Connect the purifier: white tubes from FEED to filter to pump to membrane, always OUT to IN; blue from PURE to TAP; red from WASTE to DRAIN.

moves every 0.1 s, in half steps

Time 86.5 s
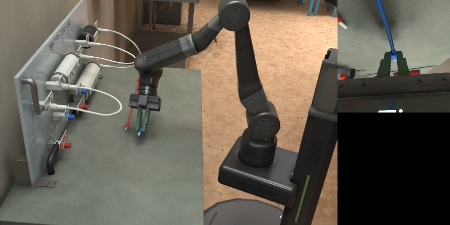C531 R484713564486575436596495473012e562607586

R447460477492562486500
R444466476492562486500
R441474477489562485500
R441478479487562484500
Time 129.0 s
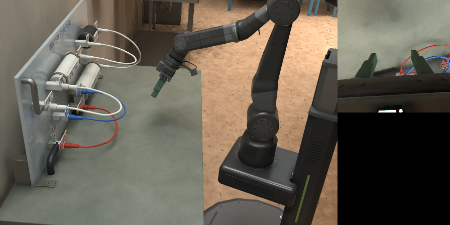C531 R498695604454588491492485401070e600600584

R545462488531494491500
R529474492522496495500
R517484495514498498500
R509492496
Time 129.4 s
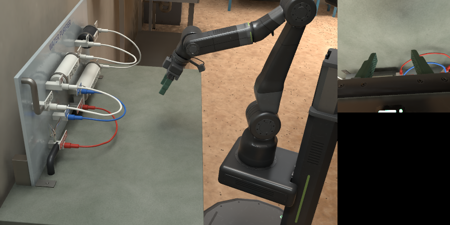C531 R504690603457590503494500400070e611600583

R502498499
hold
hold
hold
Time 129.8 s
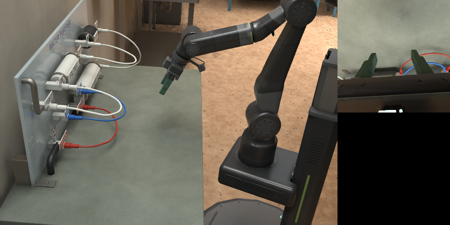C531 R504690603457590503494500400070e612600584

hold
hold
hold
hold
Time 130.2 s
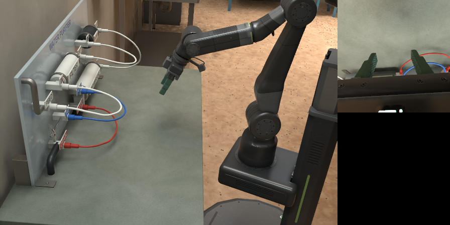C531 R504690603457590503494500400070e612600583

hold
hold
hold
hold
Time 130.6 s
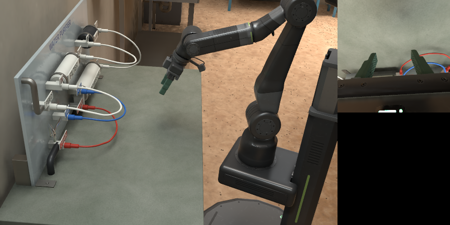C531 R504690603457590503494500400070e612600583

done
